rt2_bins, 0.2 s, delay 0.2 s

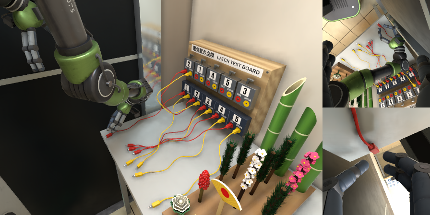R 374 -206 822, -48 57 -67, -87 -38 31, 22, tips 0 -20 145, 12 19 147, -12 19 147. L 310 -92 1183, 8 -21 -97, 96 -26 14, 126, tips 0 75 145, 12 -74 147, -12 -74 147. Base. Camera -282 -404 1370, 83 -4 -56, -5 -100 0

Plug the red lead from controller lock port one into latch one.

0 128 128 128 127 129 127 210 128 128 128 128 128 128 128 128 128 128 128 128 128 128 128 0 128 128 128 128 128 128 128 128 128 128 128 128
